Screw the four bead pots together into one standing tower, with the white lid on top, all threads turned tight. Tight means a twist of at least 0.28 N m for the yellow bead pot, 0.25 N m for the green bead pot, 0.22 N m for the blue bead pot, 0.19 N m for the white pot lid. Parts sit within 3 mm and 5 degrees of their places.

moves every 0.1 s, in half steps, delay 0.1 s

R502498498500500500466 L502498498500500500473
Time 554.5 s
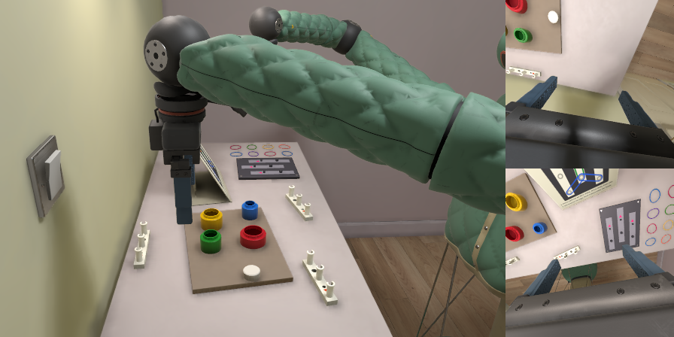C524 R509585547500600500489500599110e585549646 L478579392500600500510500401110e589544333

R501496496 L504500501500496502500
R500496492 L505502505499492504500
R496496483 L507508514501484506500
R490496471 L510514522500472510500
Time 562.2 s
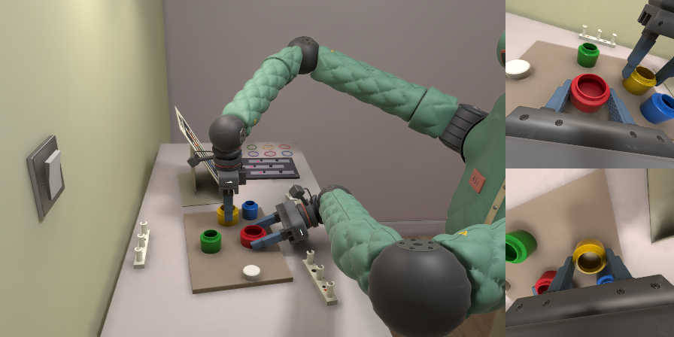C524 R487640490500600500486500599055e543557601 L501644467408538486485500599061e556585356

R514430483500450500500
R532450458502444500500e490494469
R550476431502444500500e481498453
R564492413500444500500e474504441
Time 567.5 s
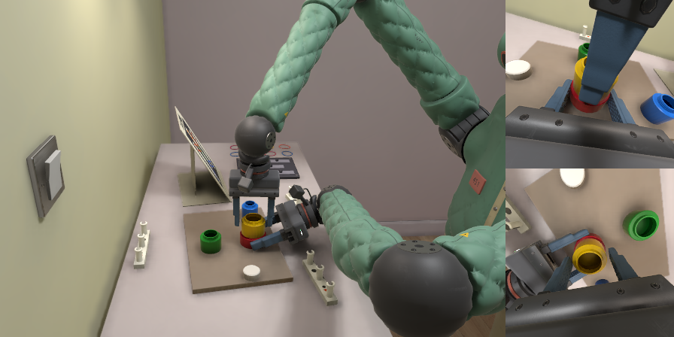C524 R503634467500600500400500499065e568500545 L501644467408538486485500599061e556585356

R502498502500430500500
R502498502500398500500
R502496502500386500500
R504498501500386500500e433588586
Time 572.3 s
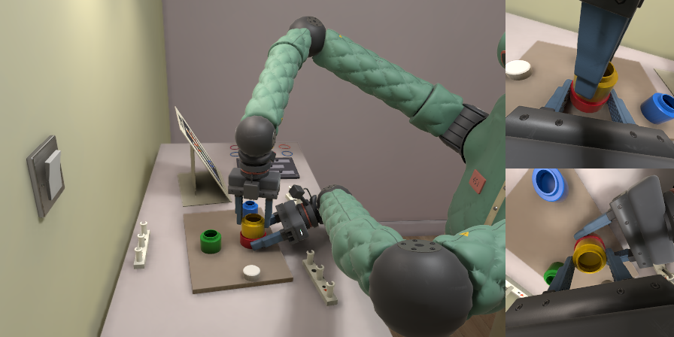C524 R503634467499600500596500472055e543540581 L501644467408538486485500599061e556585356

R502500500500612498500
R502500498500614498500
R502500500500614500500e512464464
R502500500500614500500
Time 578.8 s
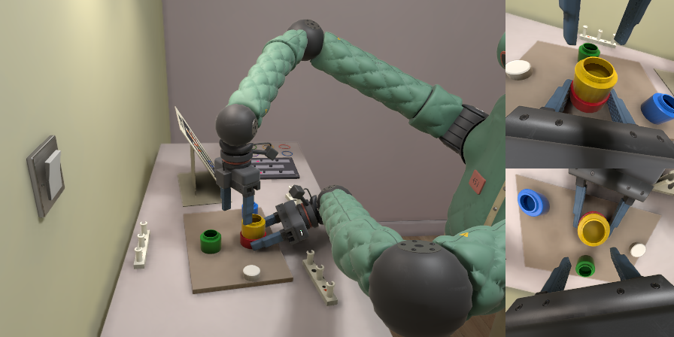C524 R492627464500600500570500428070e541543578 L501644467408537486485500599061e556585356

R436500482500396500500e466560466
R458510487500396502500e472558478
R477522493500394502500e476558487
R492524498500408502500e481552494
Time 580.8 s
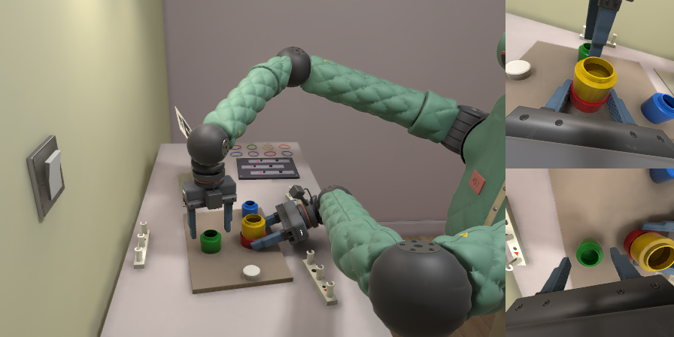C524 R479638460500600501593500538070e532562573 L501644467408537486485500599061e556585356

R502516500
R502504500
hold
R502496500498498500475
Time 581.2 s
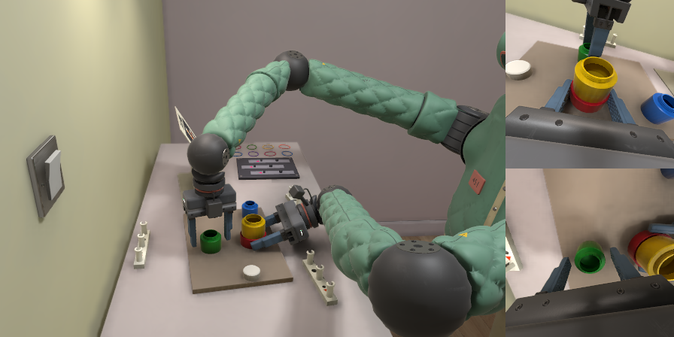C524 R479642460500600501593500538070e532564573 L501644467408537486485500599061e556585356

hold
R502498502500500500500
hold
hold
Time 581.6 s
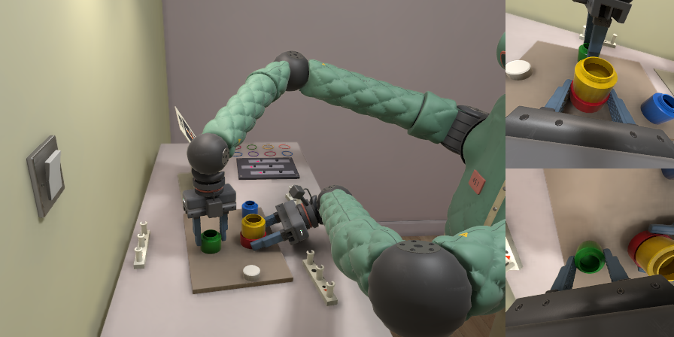C524 R479642460500600500592500538048e532564574 L501644467408537486485500599061e556585356

R502498500500500500496
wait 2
R502484500500478500500
R502466500500454500500
R502438500500426500500e501496496
R505418503500404500500e502490498
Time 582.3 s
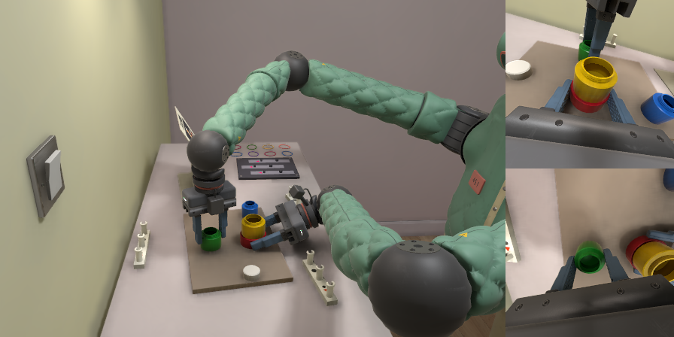C524 R479639460500600500585500552048e532564574 L501644467408537486485500599061e556585356

R519414506500394500500e505490507
R536432512500392500500e504500517
R561460519500392500500e505510532
R583482524500394500500e505518542
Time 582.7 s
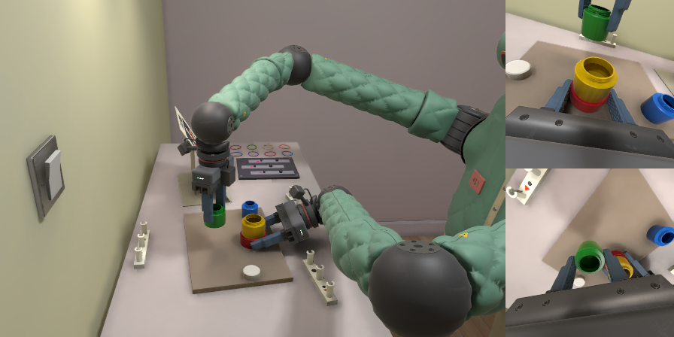C524 R483624462500600500529500596048e534560577 L501644467408537486485500599061e556585356

R590494527500392500500e505524544
R583498524500392498500e504528538
R558504516500392498500e499534524
R531510509500398498500e494536511
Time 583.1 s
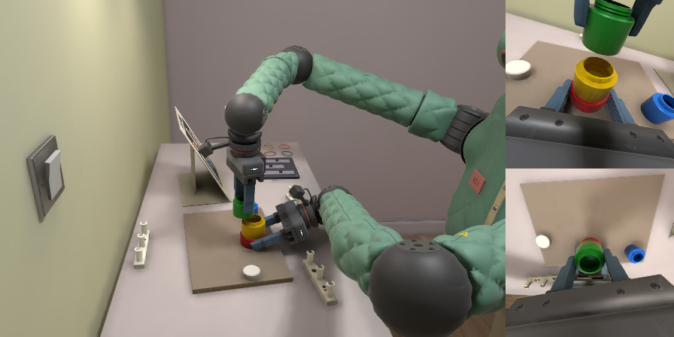C524 R500622467499600500453500588048e536563588 L501644467408537486485500599061e556585356

R514510503500414500500e490536500
R506508499500436500500e491528496
R502504498500466500500
R502498500500488500500
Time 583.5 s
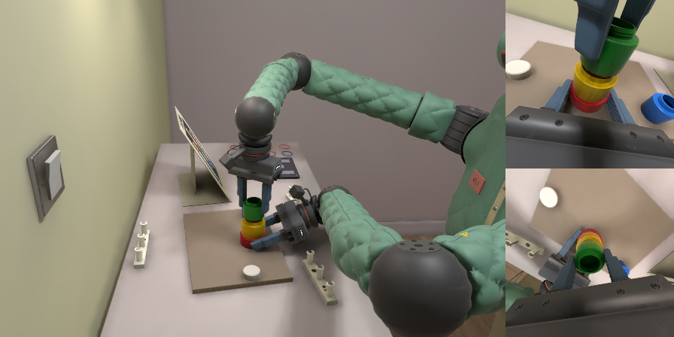C524 R504624468500600500410500544048e535568590 L501644467408537486485500599061e556585356

R502498500
hold
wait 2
R502500500
R502504498
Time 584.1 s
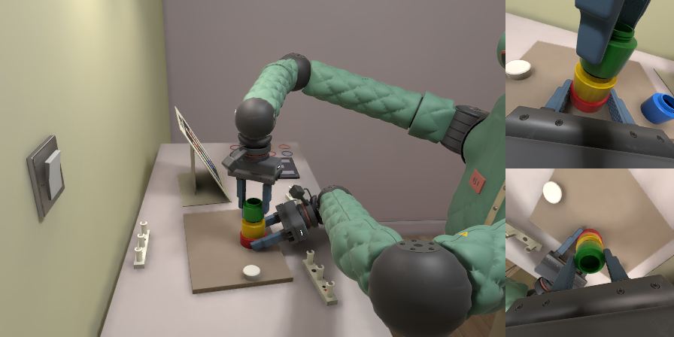C524 R504625468500600500408500540048e535568590 L501644467408537486485500599061e556585356

R502508498
R502506498500506500500
R504502501500546500500
R504502501500588500500e501490494
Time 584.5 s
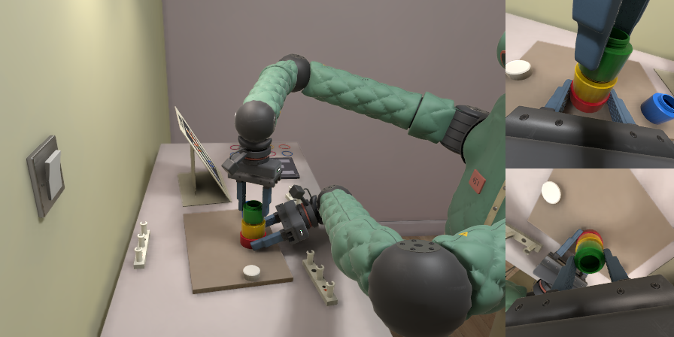C524 R504626467500600500409500541048e535569590 L501644467408537486485500599061e556585356

R504502501500612500500
R504502501500616500500e502482490
R502502500500618500500
R502502498500616500500e502480490
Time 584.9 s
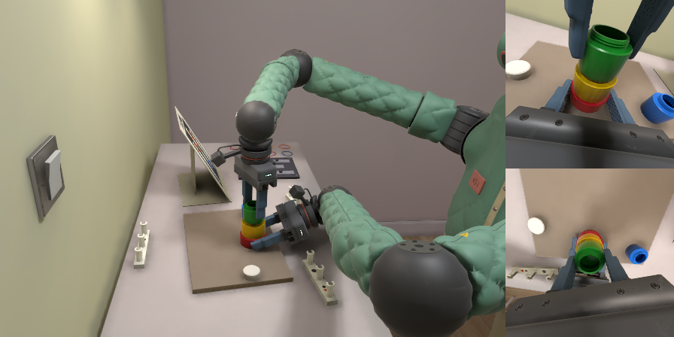C524 R504626467500600500458500591048e536565589 L501644467408537486485500599061e556585356

R504502499500618500500
R504502499500616500500e502482490
R502502500500616500500
R502502500498618500500e504478489
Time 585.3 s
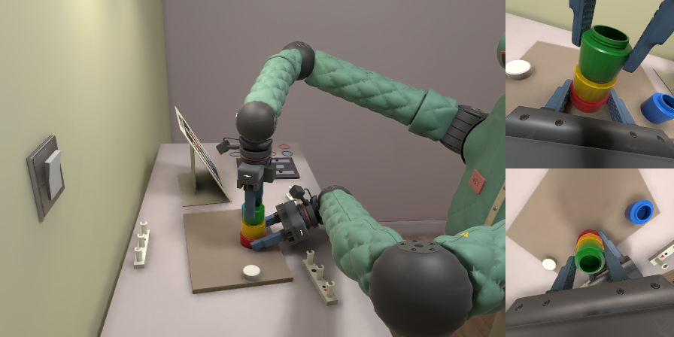C524 R504626467500600500538500592048e538559588 L501644467408537486485500599061e556585356

R502502498500616500500
R502502498500618500500
R502502498500616500500e505476487
R502502500498616500500
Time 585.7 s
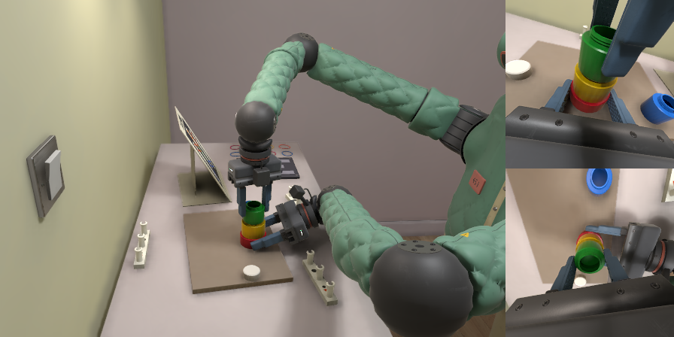C524 R504626467500600500594500533048e539553587 L501644467408537486485500599061e556585355

R502502498500618500500e506470483
R502502498500616500500
R502502498500616500500e509468479
R502502500500616500500
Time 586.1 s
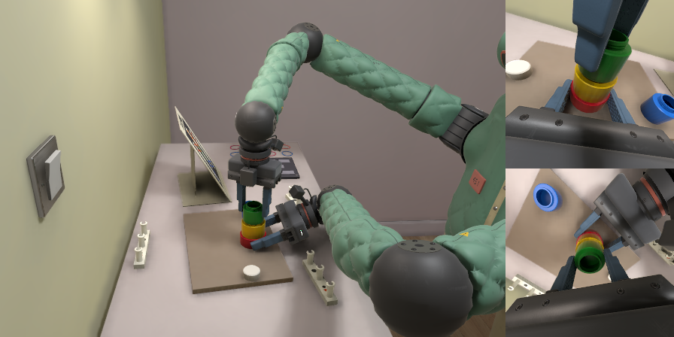C524 R504626467500600500588500452048e542545585 L501644467408538486485500599061e556585355

R502502500500616500500e509468475
R502502500500616500500
R502502500500614498500e510466472
R502502500500616500500
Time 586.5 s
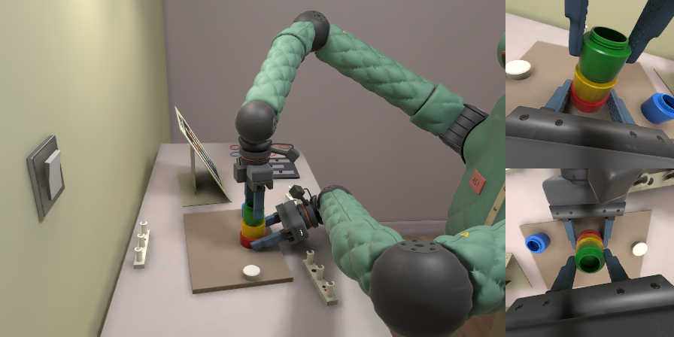C524 R503626467500600500524500403048e546536582 L501644467408537486485500599061e556585356

R502500500500616500500
R502500500500616500500e514462464
R502500500500614500500
R502500500500616500500
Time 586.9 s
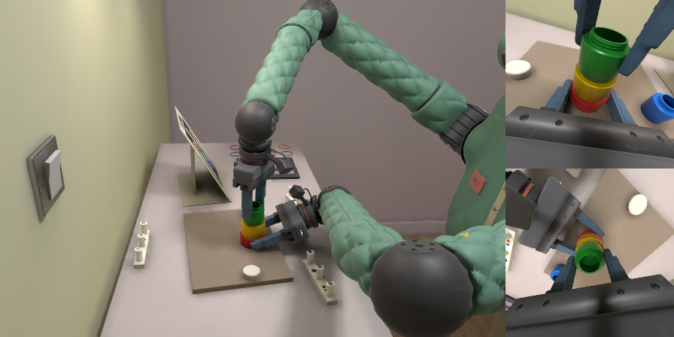C524 R504627467500600500444500417048e550526576 L501644467408537486485500599061e556585356

R502500500500616500500e521456451
R502500500500606500500
R502500500500568500500
R502500500500528500500
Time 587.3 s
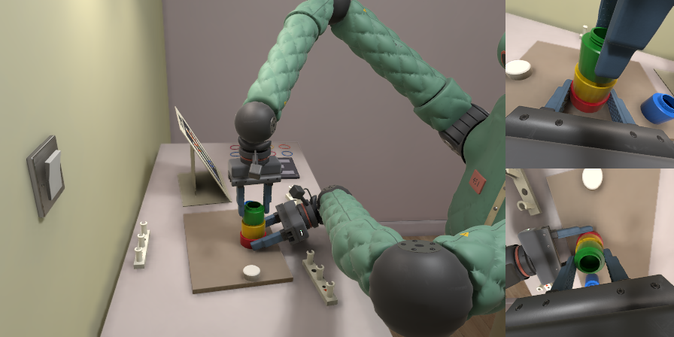C524 R504627467500600500401500484048e556515568 L501644467408537486485500599061e556585356

hold
hold
R502500500500500500510
hold
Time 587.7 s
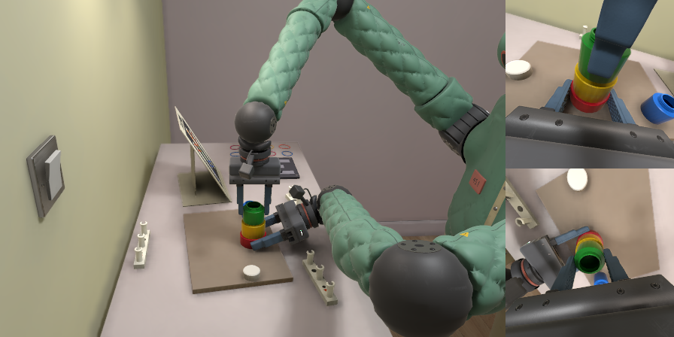C524 R504627467500600500400500496048e557513567 L501644467408537486485500599061e556585356

hold
hold
R504496501500490500500
R504496501500452500500
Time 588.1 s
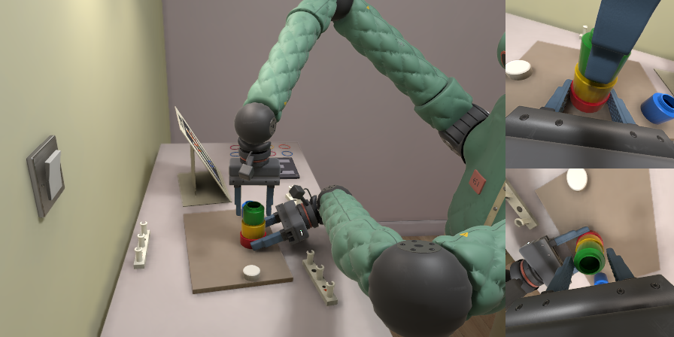C524 R503627467500600500400500497058e557513567 L501644467408537486485500599061e556585356

R502498502500412500500
R499500504500392500500
R502498502500386502500
R502496500500386502500e466560525
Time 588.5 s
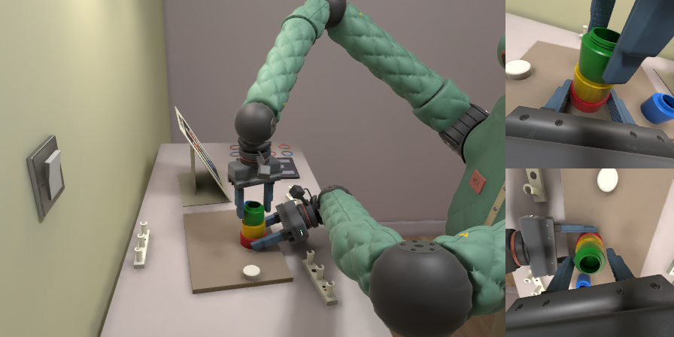C524 R504627467501600500416501446058e553521573 L501644467408537486485500599061e556585356

R502496500500386500500
R502498500500384500500
R502498500500384500500e470558518
R502498500500388500500
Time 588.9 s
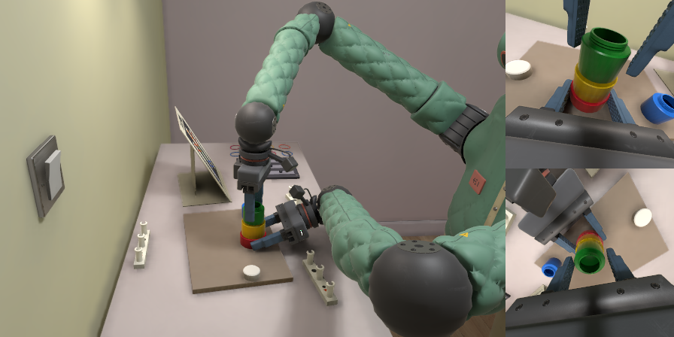C524 R504627467500600500484500401058e547532580 L501644467408537486485500599061e556585356

R502496500500386500500e475552511
R502500502500386500500
R502498500500384500500e478552510
R502498498498388500500
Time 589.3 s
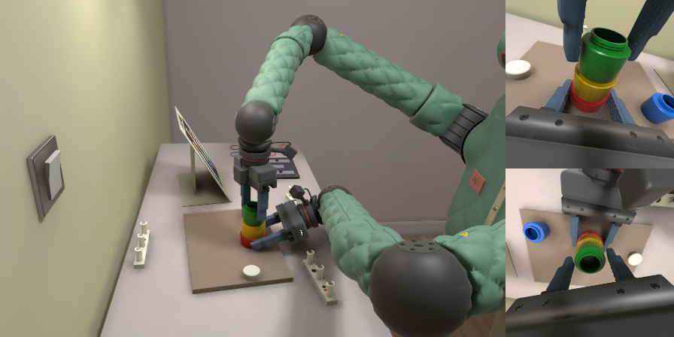C524 R504627468500600500562500422058e543541584 L501644467408537486485500599061e556585356

R502496500498384500500e480548506
R502498500500384500500
R502498500500384500500
R502498500500386500500e483544503
